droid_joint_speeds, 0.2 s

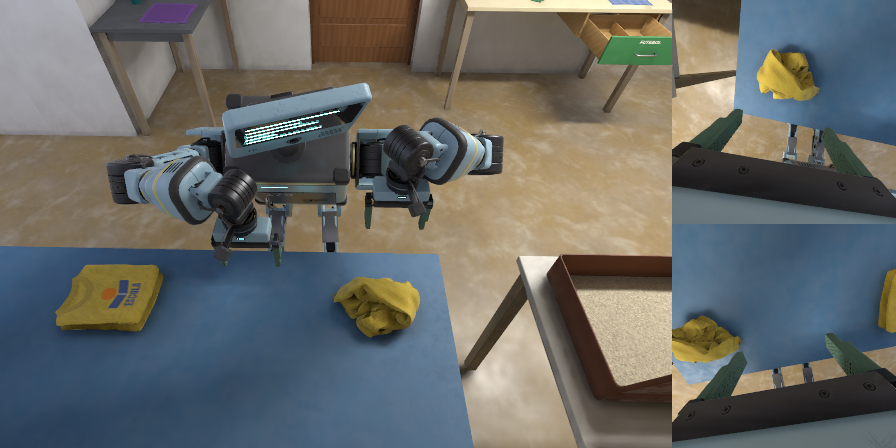R joints 157 17 -88 82 119 -104 69, 496 -53 274, 0 0 -100, 0 -100 0, 110. L joints 170 49 -92 99 126 -115 58, 426 270 327, 0 0 -100, 0 -100 0, 110. Torso joints 267. Base. Camera 1011 144 1000, -65 -1 -76, -2 100 0

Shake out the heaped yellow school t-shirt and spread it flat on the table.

[-0.01, -0.01, 0.00, -0.02, -0.01, 0.00, -0.01, 0.00, -0.01, 0.00, 0.00, -0.01, -0.01, 0.00, -0.01, 0.00, 0.000, 0.002, 0.001, 0.00]
